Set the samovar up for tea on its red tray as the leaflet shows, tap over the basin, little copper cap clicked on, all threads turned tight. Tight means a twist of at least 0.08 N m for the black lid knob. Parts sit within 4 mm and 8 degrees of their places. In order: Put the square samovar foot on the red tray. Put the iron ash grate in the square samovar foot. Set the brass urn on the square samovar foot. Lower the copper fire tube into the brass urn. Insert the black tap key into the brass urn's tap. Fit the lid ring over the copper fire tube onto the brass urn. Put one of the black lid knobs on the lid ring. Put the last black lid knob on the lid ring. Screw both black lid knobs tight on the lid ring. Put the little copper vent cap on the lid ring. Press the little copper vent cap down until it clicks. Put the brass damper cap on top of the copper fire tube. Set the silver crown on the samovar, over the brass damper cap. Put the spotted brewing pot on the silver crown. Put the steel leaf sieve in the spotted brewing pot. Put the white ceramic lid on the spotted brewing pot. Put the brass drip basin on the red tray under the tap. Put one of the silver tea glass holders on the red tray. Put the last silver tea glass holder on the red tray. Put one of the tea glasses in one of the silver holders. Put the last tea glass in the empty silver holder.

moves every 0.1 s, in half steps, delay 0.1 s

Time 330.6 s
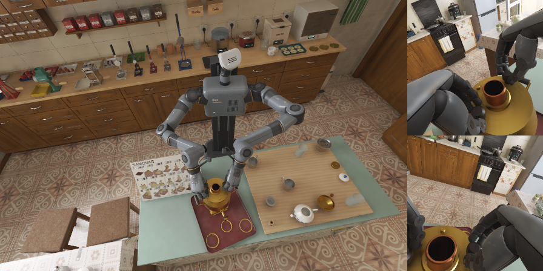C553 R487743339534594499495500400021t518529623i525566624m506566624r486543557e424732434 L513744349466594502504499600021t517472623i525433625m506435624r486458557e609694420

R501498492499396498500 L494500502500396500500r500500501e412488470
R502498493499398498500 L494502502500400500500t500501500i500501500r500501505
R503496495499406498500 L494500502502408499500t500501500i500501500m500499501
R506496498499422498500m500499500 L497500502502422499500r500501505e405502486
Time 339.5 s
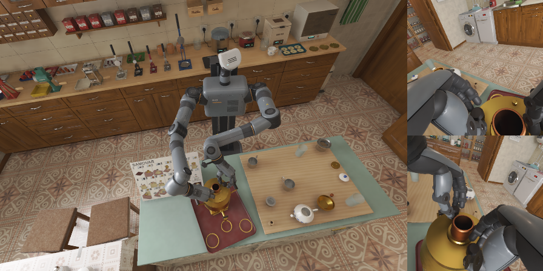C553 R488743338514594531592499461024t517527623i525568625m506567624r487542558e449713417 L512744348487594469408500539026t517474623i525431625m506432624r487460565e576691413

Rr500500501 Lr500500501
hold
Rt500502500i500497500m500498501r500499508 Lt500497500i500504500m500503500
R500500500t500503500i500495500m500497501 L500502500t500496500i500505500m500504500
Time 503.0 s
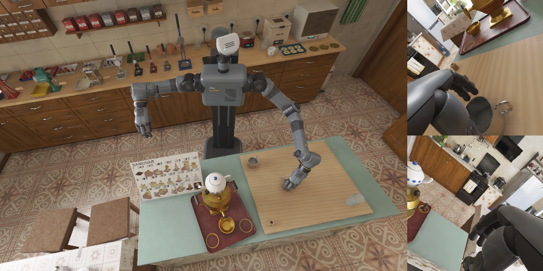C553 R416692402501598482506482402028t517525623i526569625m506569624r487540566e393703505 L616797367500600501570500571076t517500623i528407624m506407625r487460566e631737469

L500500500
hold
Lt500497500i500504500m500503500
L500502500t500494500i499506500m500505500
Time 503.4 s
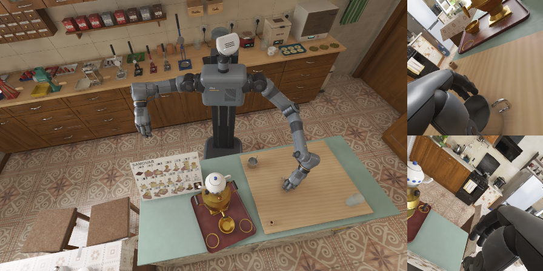C553 R416692402501598482506482402028t517525623i526569625m506569624r487540566e393703505 L616798367500600501570500571076t517500623i528407624m506407625r487460566e630737469

L500504500i499506500
Lt500495500i499506500m500505500
Lt500495500i499506500m500505500
Lt500495500i499506500m500505500
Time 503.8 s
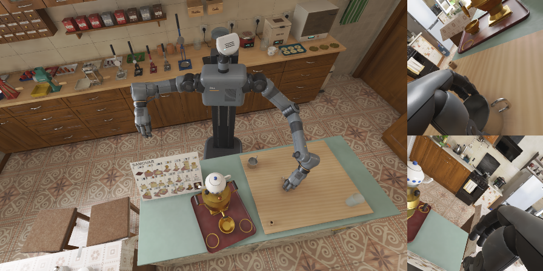C553 R416692402501598482506482402028t517525623i526569625m506569624r487540566e393703505 L616798367500600501571500571063t517493623i527415624m506413625r487460566e630737469

Lt499500500i500501500m500505500
Lt500495500i500502500m500502499
Lt501487500i500505500m500504499r500500498
Lt501480499i499509500m500507499r500500497
Lt501480499m500508499
L500496500t501481498i499511499m500510498r500500497
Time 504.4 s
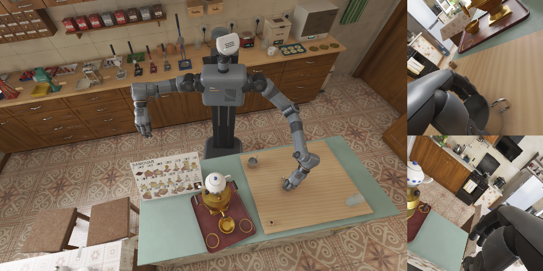C553 R416692402501598482506482402028t517525623i526569625m506569624r487540566e393703505 L616798367500600501570500571058t517491624i527417625m506415625r487460565e630737469

L500490500r500500497
L500468500t502481498
L500442500r500500497
L500408500
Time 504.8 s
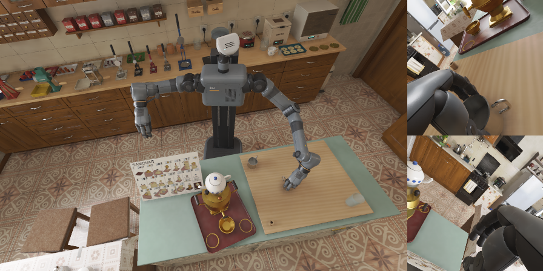C553 R416692402501598482506482402028t517525623i526569625m506569624r487540566e393703505 L616797367500600501570500571058t516491624i527417625m506416624r487460562e631736469

L501382502e531454503
L500370500m500509499r500499498
L500368500
L502368499500500503500
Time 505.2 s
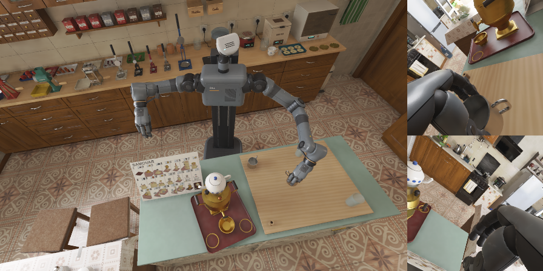C553 R416692402501598482506482402028t517525623i526569625m506569624r487540566e393703505 L616772367500600500570500571058t517491624i527417625m506416624r487459559e637728470

L502368499r500499499
L500368500
L499370506
L492376522
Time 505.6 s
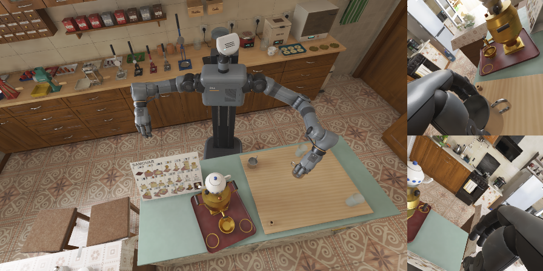C553 R416692402501598482506482402028t517525623i526569625m506569624r487540566e393703505 L617743366499600500570501571058t517491624i527417625m506416624r487458557e640718467

L486390537
L485420542
L487450538
L493478523
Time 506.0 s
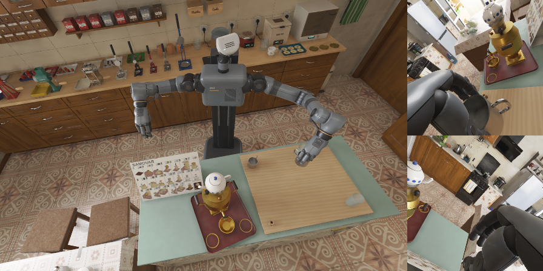C553 R416692402501598482506482402028t517525623i526569625m506569624r487540566e393703505 L614720373499600500570501571058t517491624i527417625m506416624r487458557e643710468

hold
hold
hold
hold
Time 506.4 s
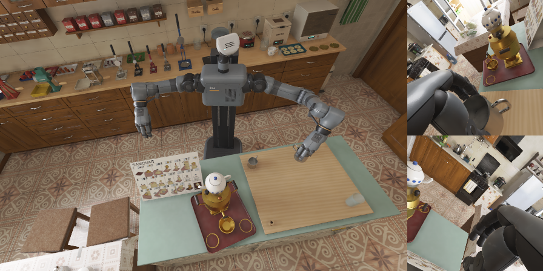C553 R416692402501598482506482402028t517525623i526569625m506569624r487540566e393703505 L613717376499600500570500571058t517491624i527417625m506416624r487458557e643710469

B499500494
B496500484
B493500471
R497500505 L496498501 B490500460
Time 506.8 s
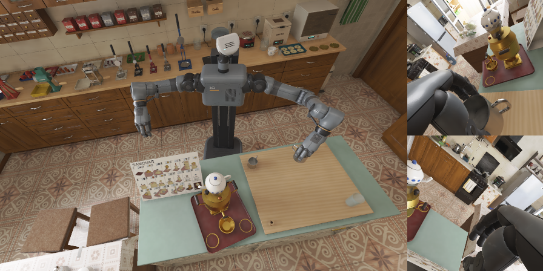C553 R415692405501598482505482402028t517525623i526569625m506569624r487540566e393703507 L611718375499600500572500570058t517491624i527417625m506416624r487458557e643710468

B487501450
B485501442
R498498504 L497498502 B484501436
L498498501499502498500 B482501431
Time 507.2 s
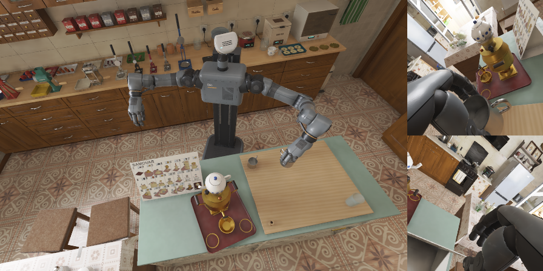C553 R400692427498598482491482402028t517525623i526569625m506569624r487540566e394703532 L590718369499600501581500559058t517491624i527417625m506416624r487458557e635710456

B481501425
L501498502500500500500 B480502422
B480502421
L498498501 B480502422
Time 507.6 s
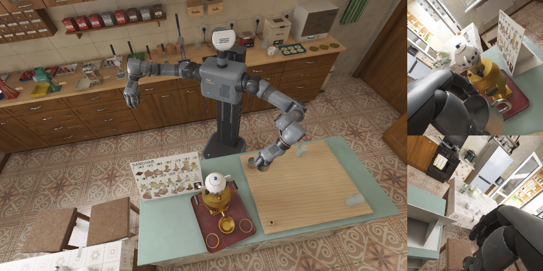C553 R385692464495598483469482407028t517525623i526569625m506569624r487540566e402703568 L557718365500600500592500539058t517491624i527417625m506416624r487458557e621709441

B480502425
B481501429
B483501435
B485501441
